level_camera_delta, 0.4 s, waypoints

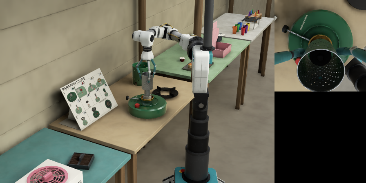R 60 1047 2529, 0 100 0, 94 0 -33, 72, tips 0 -42 199, 38 22 199, -37 21 199. Base. Camera 1288, 0 41 91, 100 1 0

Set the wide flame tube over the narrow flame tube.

R500562500500500500486t500511498i485492497m513492498 B501500500
